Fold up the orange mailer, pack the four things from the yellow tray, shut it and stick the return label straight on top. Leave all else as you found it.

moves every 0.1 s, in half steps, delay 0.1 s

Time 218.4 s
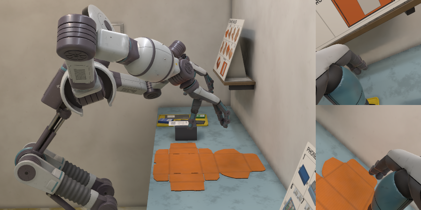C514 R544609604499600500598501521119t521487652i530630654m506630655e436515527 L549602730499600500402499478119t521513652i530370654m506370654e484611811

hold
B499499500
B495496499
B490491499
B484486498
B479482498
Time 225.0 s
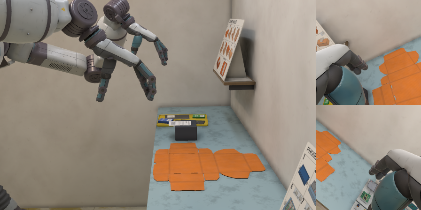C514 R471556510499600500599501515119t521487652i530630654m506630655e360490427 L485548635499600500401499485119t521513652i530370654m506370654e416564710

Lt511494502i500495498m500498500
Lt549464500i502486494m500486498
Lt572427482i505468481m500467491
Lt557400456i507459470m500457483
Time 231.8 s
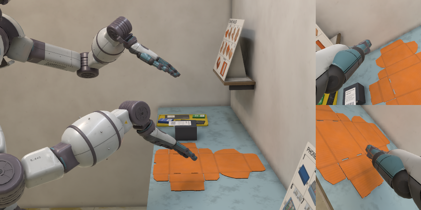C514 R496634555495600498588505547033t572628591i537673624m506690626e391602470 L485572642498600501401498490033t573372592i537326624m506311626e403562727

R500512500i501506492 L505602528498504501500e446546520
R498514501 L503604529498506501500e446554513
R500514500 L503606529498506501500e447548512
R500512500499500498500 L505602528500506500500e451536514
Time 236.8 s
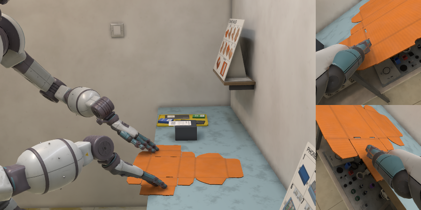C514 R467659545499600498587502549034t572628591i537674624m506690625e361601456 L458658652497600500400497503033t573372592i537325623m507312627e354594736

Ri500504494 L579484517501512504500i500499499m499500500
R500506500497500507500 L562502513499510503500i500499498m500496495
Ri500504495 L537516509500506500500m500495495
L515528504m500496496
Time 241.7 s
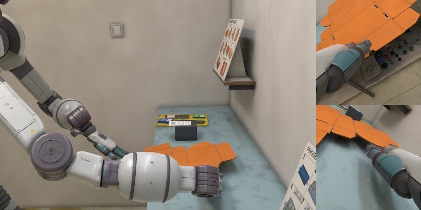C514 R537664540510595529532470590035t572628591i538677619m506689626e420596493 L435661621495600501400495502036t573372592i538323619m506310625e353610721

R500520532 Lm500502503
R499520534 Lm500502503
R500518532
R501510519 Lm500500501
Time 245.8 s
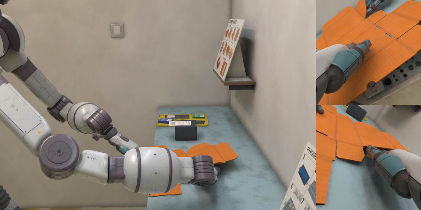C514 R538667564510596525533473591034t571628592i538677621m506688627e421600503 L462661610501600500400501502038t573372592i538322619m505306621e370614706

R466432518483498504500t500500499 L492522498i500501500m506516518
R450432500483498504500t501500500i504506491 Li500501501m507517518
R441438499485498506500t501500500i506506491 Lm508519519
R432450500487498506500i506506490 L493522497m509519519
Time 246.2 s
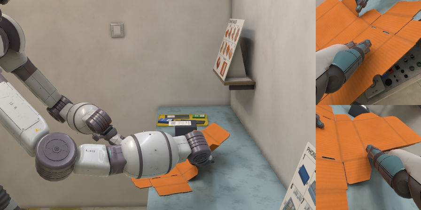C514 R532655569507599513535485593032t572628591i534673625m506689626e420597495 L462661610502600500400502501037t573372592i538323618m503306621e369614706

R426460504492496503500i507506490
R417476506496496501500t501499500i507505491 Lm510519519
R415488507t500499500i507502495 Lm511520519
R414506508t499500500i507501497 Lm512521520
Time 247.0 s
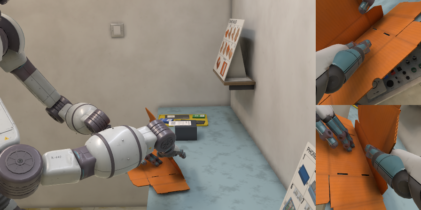C514 R501649567504599510536489593037t575627592i537680613m506689626e401598473 L462661610504600500400504499035t573372592i538323619m502311626e368614706

R480520513t493503500i505498503 L498524497m515517516
Rt493503500i504497505 Lm516517515
Rt493503500 Lm517516514
Rt492503500i502497506 Lm518515513
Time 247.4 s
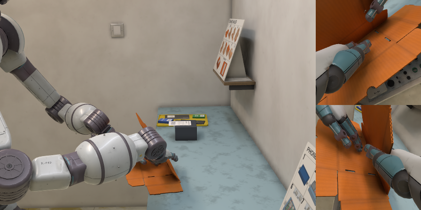C514 R495653568504599513535486592039t576626592i540682612m506689626e396599471 L461660611505600500400505498034t573372592i538323619m502313628e368615706

Rt492503500i501496506 L497526495m518515513
Rt492504500 L498524494m519514512
Rt493503499i501495507 Lm519514512
Ri501496506 Lm518513511
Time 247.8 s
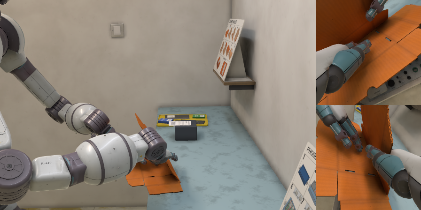C514 R495653568504599514535485593037t572628592i540681614m506689626e396599471 L461660611504600500400504498034t573372592i538323619m504313629e368615706

Rt495502500i500495507
Rt495502500i500492509 Lm515513511
Rt496502500i500492509 Lm515513511
Ri501493508 L497524495m515513511
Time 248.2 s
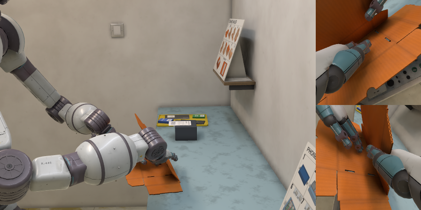C514 R495653568504599514535485593035t572628591i538679617m506689626e396599471 L462660611504600500400504498034t573372592i538323619m507312627e369615706

Ri501494507 Lm514512511
Ri501495506
hold
Lm512513512
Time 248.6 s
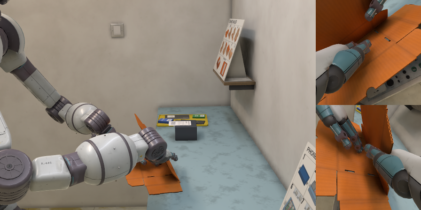C514 R495652568504599514535485593035t576627591i537676621m506689626e396599471 L461661610503600500400503498035t573372592i538323619m509310625e369615706

Rt491503501i502497504 Lm511513512
Rt490503501
Lm510513512
Rt490504500i502495505
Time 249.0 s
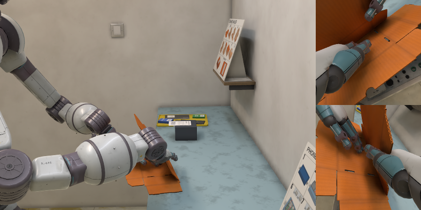C514 R495652568504599514535485593035t574627592i537677620m506689626e396599471 L461661610503600500400503499035t573372592i538323619m509310626e369614706

Rt491503499i502495506 Lm509513512
Ri503496504
Rt487505499i503497503 Lm509513513
Rt486507500i503498502 Lm509513513
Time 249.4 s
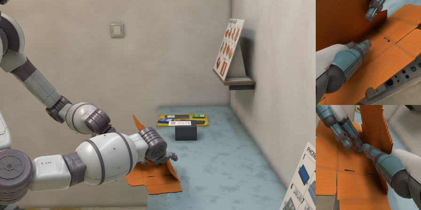C514 R495652568505599514534485593037t580624592i537675623m506689626e396599471 L461661610503600500400503499035t573372592i538323619m508310625e369614706

R501508512t487506500i502500500 Lm509513513
R518494509t489504499i502500499 Lm509513513
R537478504t488504499i501501498 Lm509513513
R530472484482498502500t484506500i501501497
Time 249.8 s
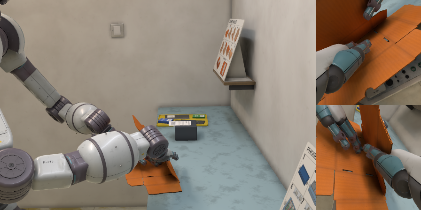C514 R497651568504599513534487593036t580625592i539673625m506689626e398599472 L461661610503600500400503499035t573372592i538323619m507310625e369614706

R510474462482498502500t484507500i500503496 L498524497m508513513
R492476442486498500500t483506500i500504494
R484478434490498500500t484505499i500504493 Lm504514513
R480480431493496500500i499505494 Lm496513513
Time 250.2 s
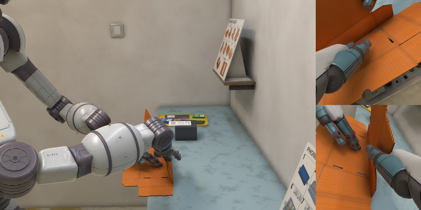C514 R498646561502600504532496594031t570629592i538673626m506689626e401594470 L462661609503600499400503503035t573372592i538323619m521310624e369614706

R480480431496496501500t492502500i499503495 Li499501501m490513514
R479484434497496502500i500502496 L497524507m489514515
R481486433497496502500t499500500 Li500499500m488515516
R484488431498496504500t506499500i502500499 Lm487515516
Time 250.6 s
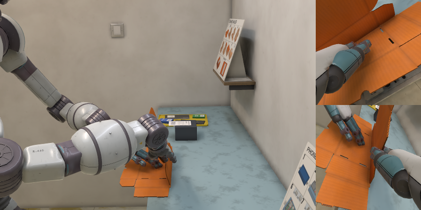C514 R494642546502600500531499595032t561631591i536678618m506689626e396588460 L461661609502600499400502505035t573372592i538324620m519309623e370614707

R487490427498498504500t509498500i502499501 Lm487516516
R492490424t509498500 L497526509m486516516
R494492427t505498500i500498503 Lm486516517
R497496453t503499500 Lm485517517
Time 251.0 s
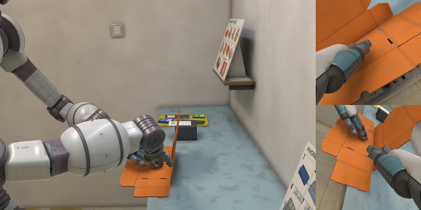C514 R491639531501600499529501596034t571629591i538677618m506689626e390582452 L461661609503600499400503506036t573372592i538322619m515309624e370613707

R500500483t498500500i499500501 Lm485517518
Rt495501500i500500501 Lm488518518
Rt500500501i500501499 Lm487519518
hold
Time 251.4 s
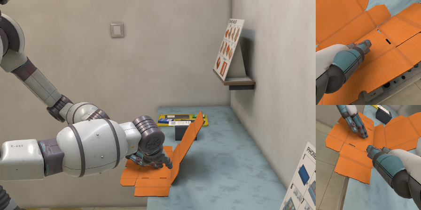C514 R490638527501600499529501596034t570629591i538676620m506689626e388579449 L461661609503600500400503507036t573372592i538322619m511309624e370613707

Lm486519518
R504504502 Lm487520518
R504506502 Lm486520518
hold
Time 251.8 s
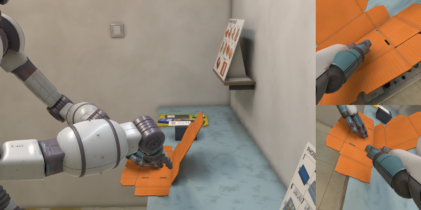C514 R490639527501600499529501596035t573628592i538677619m506689626e388580449 L461661609503600500400503507036t573372592i538322619m507309624e370613707

Lm488521518
hold
Lm491521519
R526510502502502499500 L497528509m492521519
R565524504508504497500 L497530509498492516500
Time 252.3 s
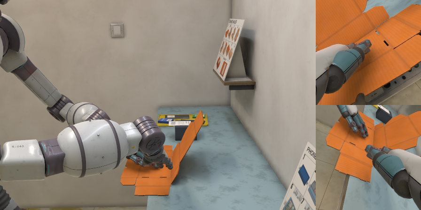C514 R491639527501600499529501596035t573628592i538677619m506689626e388580449 L462661609503600500400503507036t573372592i538322619m504310624e370613707

R598538509512506497500 L497534509499492513500
R608542509514508495500 L500536510498492511500m493521519
R607540512513508494500 L500536510498492511500m494521520
R606538513512508492500e558526572 L498536511498492511500
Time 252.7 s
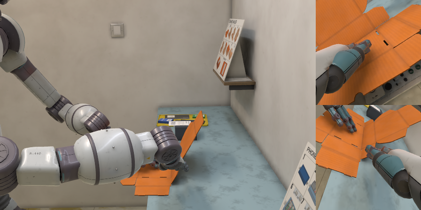C514 R507645528503600507533493594035t573628592i538677619m506689626e397587460 L462662609507600500400507507036t573372592i538322619m504310625e368614707

R593536534510506493500e558522572 L500536510499492513500
R570534564505504494500e550520570 L500536510499492513500m494521518
R542530587e537520562 L500538510498492511500m494520518
R524514592e525514548 L500538510496492512500m495520518
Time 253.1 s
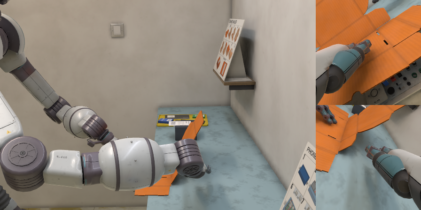C514 R525652535506599514536484592035t573628592i538677619m506689626e409592475 L462664609514599500401514506035t573372592i538322619m505310626e365615707

R510506590e519514538 L497538509497492514500
R505504589e516512535 L498536508499494513500
R505502586497502499500 L501538509499494513500m494520518
R502504585 L501538509498494511500
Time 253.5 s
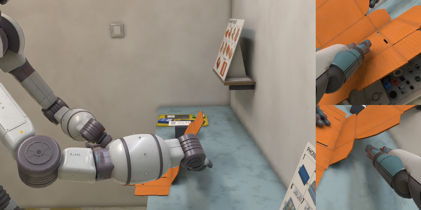C514 R528654554508599513536485592035t573628592i538677619m506689626e414595484 L463666609519598500402519506035t573372592i538322619m505311626e363616707

R503502568 L498536508m495520518
R502502535
hold
R502504499
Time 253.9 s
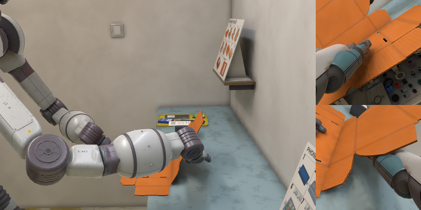C514 R528654567508599512537486592035t573628592i538677619m506689626e417596490 L463667609524597500403524506036t573372592i538322619m506310625e361617707

hold
hold
Lm495521518
hold
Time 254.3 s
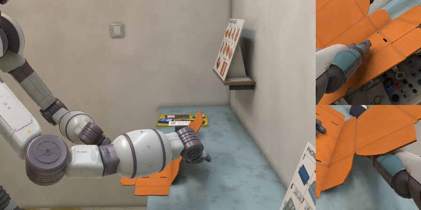C514 R528654567508599512537486592035t573628592i538677619m506689626e417596490 L463667609524597500403524506036t573372592i538322619m506310625e360617707

L498526508
Lm495521519
Li499500500m496522520
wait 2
R478484503495500503500
R452468504492500506500 Li500501500
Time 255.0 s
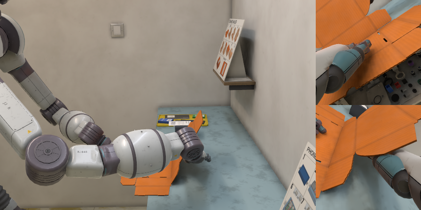C514 R528654567508599512537486592035t573628592i538677619m506689626e417596490 L463667609523597500403523506036t573372592i537322619m506310625e361617707

R435462503492500506500 Lm495522520
R427474503
R426486504498500504500t500501499
R426498504
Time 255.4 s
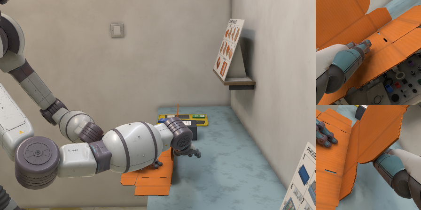C514 R516647567505600507538491592035t572628592i538677619m506689626e411595481 L463667609523597500403523505035t573372592i537323619m506310625e361617707

R425512507
R427524506t502500500 Lm495522521
R431534506
R440540504500498500500t503499500
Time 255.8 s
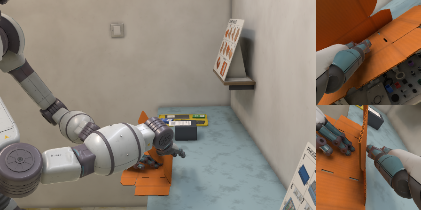C514 R500648568504600507538492592034t572629591i538677619m506689626e402597473 L463667609523597499403523505035t573372592i537323619m506310625e360617707

R452544504t501499500e469506480 Lm495521519
R466540504t503498501 Lm495522520
R481528501t500499502
Rt503497502 Lm495522519
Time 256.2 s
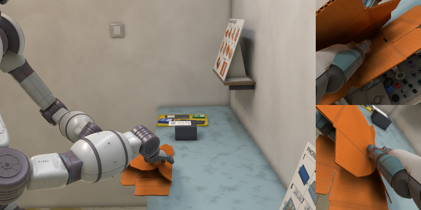C514 R490655569504600508538491592033t571630590i538677619m506689626e395598469 L463667609524597500403524505035t573372592i537323619m506310626e360617707

Rt504497503i501500501
Rt505496503i502500501 Lm495520518
R500512500t506496504i502499502 Lm495522519
Rt506495504
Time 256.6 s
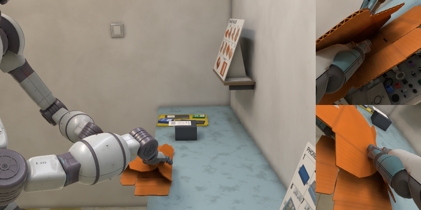C514 R489655569504600509539490592033t570630590i536678618m506689626e394598468 L463667609524597500403524505035t573372592i537323619m506310625e360618707

Ri503498502
Rt506495504i503499501
Rt505496504i503499501 Lm494522520
Rt506495505
hold
Li500501502
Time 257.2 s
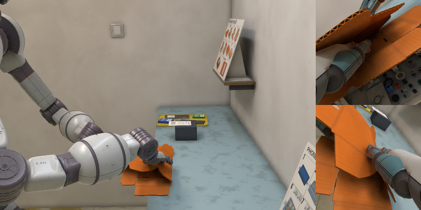C514 R489655569503599510539490591034t571629591i537678619m506689626e394599468 L463667609524597500403524505035t573372592i537323619m506310625e360618707

hold
Rt507495505i502499501 Lm494523521
R499514498493496500500 Li501500500
R494516499495496506500
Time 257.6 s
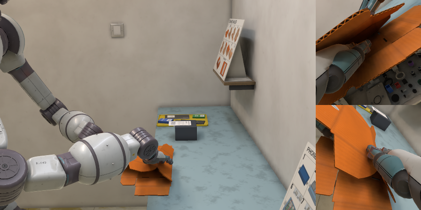C514 R489655569503599510540490591034t571629591i538677620m506689626e394599468 L463667609524597499403524506035t573372592i537323620m506310625e360618707

R490516500493494512500t507494505i502499501
R486516500494494516500 Lm495524521
R484516501494494516500t508494505
R488516501495494511500i504497503
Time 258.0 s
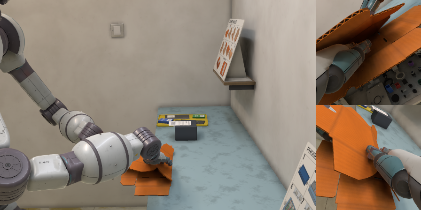C514 R487655569493599511541493591035t571628593i536679617m506689626e395598469 L463667609524597499403524505036t573372592i538323619m506310625e360618707

Rt509494503
Rt509494502i506496505
Rt508495502
Ri506495506
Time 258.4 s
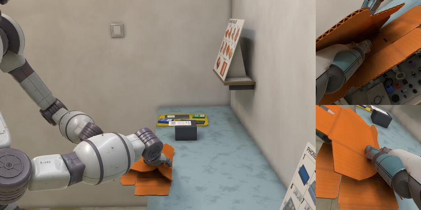C514 R486655569489599512542494591037t574626593i536680617m506689626e396599470 L463667609524597499403524505035t573372592i538323619m506310625e360618707

Rt507496501i507494506
Lm495524521
Ri507493507
Rt506497501 Li499500500
Rt504498501i507493508
hold
Rt503498501i508493508
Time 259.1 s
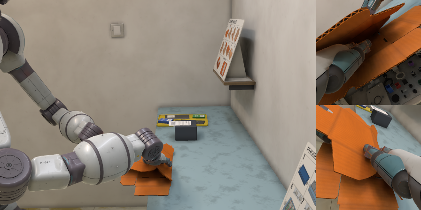C514 R486655569490599512542494590038t578625592i536679617m506689626e396599470 L463667609524597500403524505035t573372592i537323619m506310626e360618707

Rt502498501i508492509
Rt502499501i508491510
Rt500500501
hold
Rt496501501i509491509
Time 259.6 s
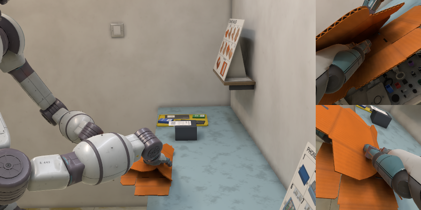C514 R486655569490599512542493590038t577626592i536679618m506689626e396599470 L463667609524597500403524505035t573372592i537323619m506310626e360618707

Rt497500501
Rt496501501
Rt496501501i509490510
R497512499t497500501
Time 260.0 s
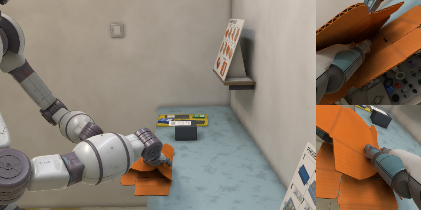C514 R486655569490599512542493590037t575627592i536679618m506689626e395599470 L463667609524597500403524505035t573372592i537323619m506310626e360618707

R513500498490490492500t496501501i510489511
R534484496488490486500t496501501
R547472490490490482500
R545468481492492484500i505493506
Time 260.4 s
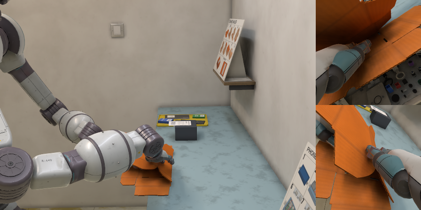C514 R491653569496600509540494591032t571628592i544673624m506689626e397598470 L463667609524597500403524505035t573372592i537323619m506310626e360618707

R529470464491494487500i500495504
R508474451493494493500i495505495
R490482442493494497500t501500500i492509492
R481484440494496502500i493509492
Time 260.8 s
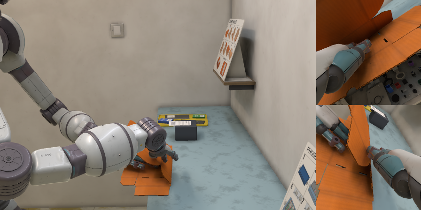C514 R495646561503600504536495593031t569629593i543671626m506689626e398593466 L464667609524597500403523505035t573372592i537323619m506311626e361617707

R480486441493496504500t502499499
R482486442493496504500t502499499
R481486440495496503500
R482488437495498503500
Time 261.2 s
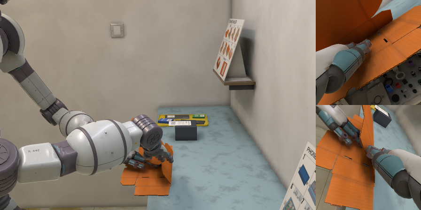C514 R490642548502600500533499594035t571628592i538677620m506689626e394587458 L464667609523597500403523505035t573372592i537323619m506311626e361617707

R482490435497498502500t503499500
R487490431497498502500t500501500i500501498
R488492426i500500499
R493492430
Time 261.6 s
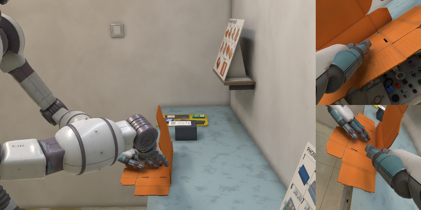C514 R486640534501600498532502595035t574628592i537678619m506689626e388580449 L464667609523597500403523505035t573372592i537323619m506311626e361617707

R496496455t499500500i500500501 Lm494523521
Rt501500500
R503502501t499500500
Ri500501499 Lm495522520
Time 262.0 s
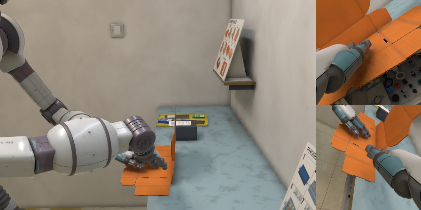C514 R485638526501600498532502595035t573628591i537678619m506689626e384575444 L463667609524597500403524505035t573372592i537323619m506311626e361617707

Rt499500500i500500499 Lm495522519
Rt517489504i499498502m500499501 Lm495521519
Rt537455521i496492506m500496502
Rt527414540i495491505m500482506 Lm495522519
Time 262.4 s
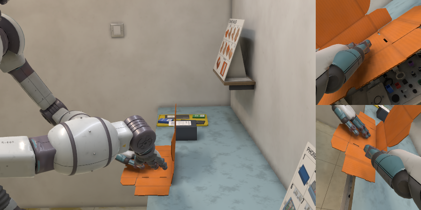C514 R485638526501600498532502595039t582622594i536674624m506689627e384575445 L464667609524597500403524505035t573372592i537323619m506311626e361617707

Rt484383545i495490504m499476504 Lm495521519
Rt429379523m499480501
Rt425417501i498494502 Lm495522519
Rt450459490i499496502m500497499
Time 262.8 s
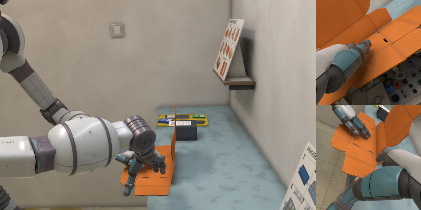C514 R485638526501600498532502595119t558484645i531663629m506662632e384575445 L463667609524597500403524505035t573372592i537323619m506310626e361617707

Rt478482488
Rt496491492
R503504508500498500500t493496495 Lm495521518
R508506543498490501500t497499498
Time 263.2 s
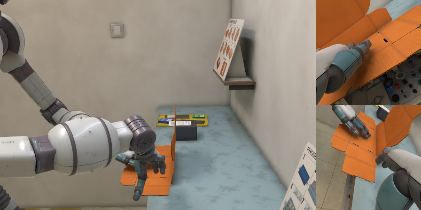C514 R485638526501600498532502595119t525456632i530660630m506661632e384575445 L464667609524597500403524505035t573372592i537323619m506311626e361617707

R512508581496480501500
R515508608496476501500 Lm496521519
R515510611496476501500
R511522606498480501500
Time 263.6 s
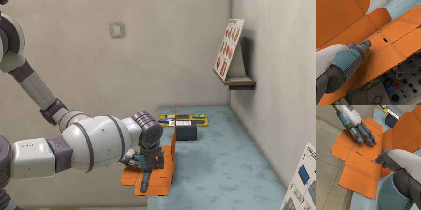C514 R487639543501600496519504598119t521456630i530660630m506661632e392582453 L464667609523597500403523505035t573372592i537323619m506310625e361618707

R511534599498488501500e548536567
R509546595e538536563
R510550590500498500500
R507556570
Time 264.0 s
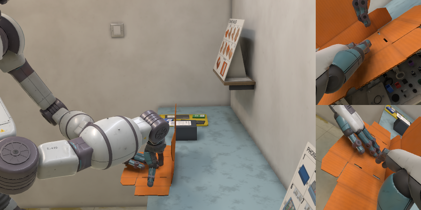C514 R489646563500600495511505599119t521456630i530660630m506661631e403590467 L464667609523597500403523505035t573372592i537323619m506310625e361617707

R507554546 Lm495522520
R504548524
R501544509
R503528501
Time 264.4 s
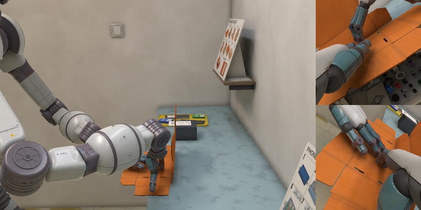C514 R490656572501600495511504599119t521456630i530660630m506661630e406596476 L463667609523597500403523505035t573372592i537323619m506310625e361617707

hold
Rm499498503
hold
hold
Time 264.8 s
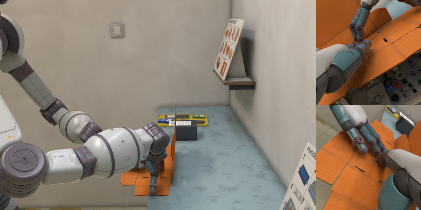C514 R490657572502600499511501599119t521456630i530660630m506662629e404597476 L463667609523597500403523505036t573372592i537323619m506310625e361617706

R501520502m499497504 Lm496523521
R501522502i500499500
R500524500
R500524500m499497505
hold
